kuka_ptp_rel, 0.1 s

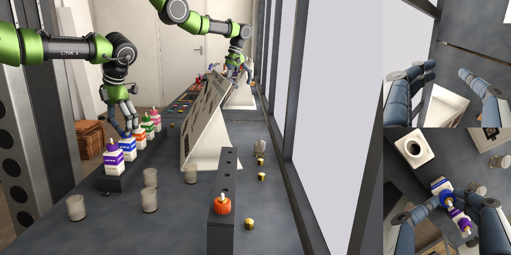R joints -53 -22 108 25 -93 76, 213 -27 126, 23 -10 -97, 89 -39 25, 20, tips 0 -19 144, 12 18 146, -12 17 146. L joints 37 34 49 -7 -103 -29, 553 559 180, 34 -1 -94, -93 -17 -34, 40, tips 0 29 146, 12 -28 147, -12 -28 147. Torso joints 819. Base. Camera 550 -711 377, -18 93 -32, 98 18 -2

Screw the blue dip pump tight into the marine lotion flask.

R: PTP_REL {A1 -0.29, A2 -0.35, A3 0.21, A4 -1.38, A5 5.55, A6 11.90}
R: GRIP(5.2)
L: GRIP(40.2)
